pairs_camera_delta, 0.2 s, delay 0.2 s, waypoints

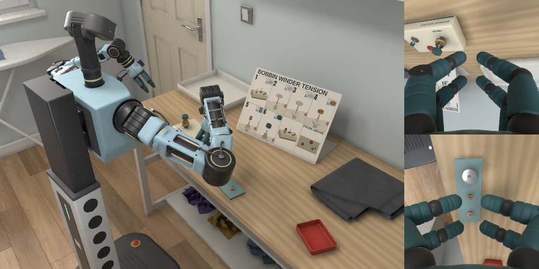R 48 37 1516, 9 79 61, 86 -37 36, 19, tips 19 -18 108, 19 17 107, -19 17 107, -19 -17 107. L -238 -215 1784, 57 68 47, -25 -40 88, 12, tips 19 14 131, 19 -14 131, -19 -14 131, -19 14 131. Base. Camera 1032, -5 -83 -56

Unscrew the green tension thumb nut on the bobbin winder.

R: position x=+1 y=+4 z=+0 rotation rx=-0.8 ry=+0.5 rz=-0.3 grip=+5 thumb thumb_x=+0 thumb_y=-2 thumb_z=+1 index index_x=+0 index_y=+2 index_z=+2 middle middle_x=+0 middle_y=+2 middle_z=+2 ring ring_x=+0 ring_y=-2 ring_z=+2 | L: position x=+63 y=+18 z=-34 rotation rx=+20.4 ry=+24.6 rz=+30.1 grip=-1 thumb thumb_x=+0 thumb_y=+0 thumb_z=+0 index index_x=+0 index_y=+0 index_z=+0 middle middle_x=+0 middle_y=+0 middle_z=+0 ring ring_x=+0 ring_y=+0 ring_z=+0 | base forward=+0 left=+0 turn_left=+0.0
